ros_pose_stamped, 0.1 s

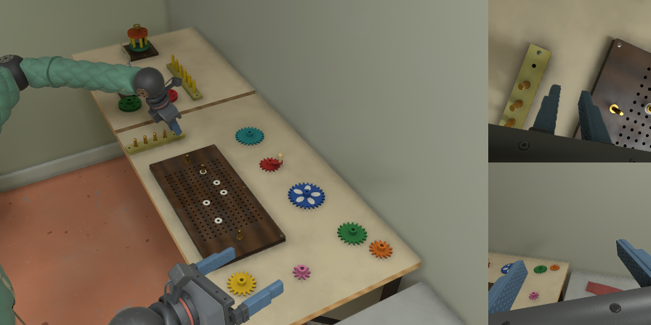R 651 -358 425, 93 37 -7, 37 -89 25, 110. L 678 488 91, 31 11 -94, 35 -94 0, 24. Base. Camera 475 -867 1121, 23 72 -65, 95 -30 1
right_pose: {position: {x: 0.6508, y: -0.3583, z: 0.4252}, orientation: {x: -0.696, y: -0.226, z: -0.680, w: 0.043}}
right_gripper: {position: 0.1100}
left_pose: {position: {x: 0.6784, y: 0.4882, z: 0.0907}, orientation: {x: -0.970, y: -0.173, z: -0.167, w: 0.030}}
left_gripper: {position: 0.0237}
base: {forward: 0.0000, left: 0.0000, turn_left: 0.000}

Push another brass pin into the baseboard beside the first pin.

right_pose: {position: {x: 0.6506, y: -0.3579, z: 0.4253}, orientation: {x: -0.697, y: -0.225, z: -0.680, w: 0.043}}
left_pose: {position: {x: 0.6605, y: 0.5339, z: 0.0802}, orientation: {x: -0.965, y: -0.203, z: -0.165, w: 0.034}}
base: {forward: -0.0001, left: 0.0000, turn_left: 0.000}
